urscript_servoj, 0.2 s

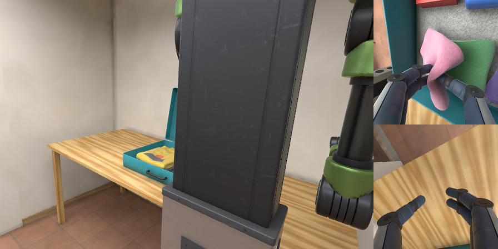R joints 0 -9 113 -14 -61 -158, 486 -247 208, 9 0 -100, -94 34 -8, 38, tips 0 -28 146, 12 27 147, -12 27 147. L joints 20 19 64 5 -71 159, 507 392 102, -46 0 -89, 89 0 -46, 4, tips 0 8 141, 12 -13 145, -12 -12 145. Torso joints 794. Base. Camera -512 -159 636, 81 54 -23, 57 -82 6
servoj([0.0084, -0.1647, 1.9762, -0.2438, -1.0634, -2.7619]) # right
rq_move(179) # right
set_thumb([0.000, -0.028, 0.146]) # right
set_index([0.012, 0.027, 0.147]) # right
set_middle([-0.012, 0.027, 0.147]) # right
servoj([0.3531, 0.3365, 1.1092, 0.0827, -1.2330, 2.7708]) # left
rq_move(248) # left
set_thumb([0.000, 0.008, 0.141]) # left
set_index([0.012, -0.013, 0.145]) # left
set_middle([-0.012, -0.012, 0.145]) # left
set_torso([0.794])
set_base([0.000, 0.000, 0.0000])

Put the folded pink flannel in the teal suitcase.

servoj([0.3463, 0.3611, 1.0626, 0.0821, -1.2055, 2.7770]) # left
rq_move(255) # left
set_thumb([0.000, -0.012, 0.129]) # left
set_index([0.012, 0.008, 0.135]) # left
set_middle([-0.012, 0.007, 0.135]) # left
